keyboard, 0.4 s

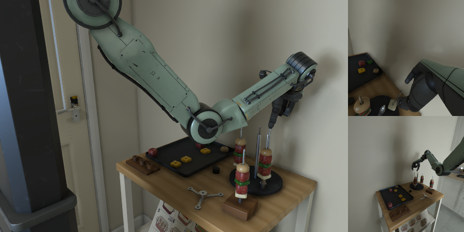R 356 353 991, -22 97 11, 43 0 90, 28, tips 19 24 149, 20 89 150, 8 52 89, -14 48 79. Base. Camera 584, 0 32 95, 100 1 0

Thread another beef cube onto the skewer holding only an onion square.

> a76 r14 w36 k1 e4 l3 x1
